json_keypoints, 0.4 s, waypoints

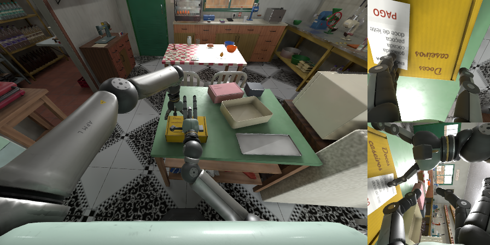R 596 -30 205, 100 2 -10, 10 2 100, 30, tips 0 -24 145, 23 102 129, 0 23 147, -23 102 129. L 675 41 86, 0 -6 -100, 4 100 -6, 126, tips 0 76 145, 23 -74 147, 0 -74 147, -23 -75 147. Base. Head 0 49. Camera 130 1 661, 66 0 -75, 0 -100 0
{"right": {"points": [476.8, -32.3, 216.7, 593.8, -30.5, 180.3, 598.7, -29.4, 229.7], "thumb": [0.0, -24.4, 144.6], "index": [23.0, 102.5, 128.9], "middle": [0.0, 23.0, 146.6], "ring": [-23.0, 102.4, 129.0]}, "left": {"points": [674.2, 48.2, 205.3, 677.6, 113.7, 81.1, 671.8, -32.0, 90.0], "thumb": [0.0, 75.7, 145.1], "index": [23.0, -73.7, 146.8], "middle": [0.0, -74.0, 146.9], "ring": [-23.0, -74.7, 146.6]}, "base": [0.0, 0.0, 0.000], "head": [-0.002, 0.850]}

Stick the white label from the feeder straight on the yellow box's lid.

{"right": {"points": [471.4, -51.9, 216.4, 570.8, -41.6, 138.4, 596.1, -29.1, 215.4], "thumb": [0.0, -41.8, 144.7], "index": [23.0, 101.8, 129.7], "middle": [0.0, 40.3, 146.7], "ring": [-23.0, 102.2, 129.2]}, "left": {"points": [672.7, 44.7, 198.5, 675.6, 115.1, 77.0, 670.6, -30.9, 80.1], "thumb": [0.0, 75.2, 145.0], "index": [23.0, -65.8, 148.8], "middle": [0.0, -72.3, 147.7], "ring": [-23.0, -72.7, 147.6]}, "base": [0.1, -0.1, 0.000], "head": [0.000, 0.849]}
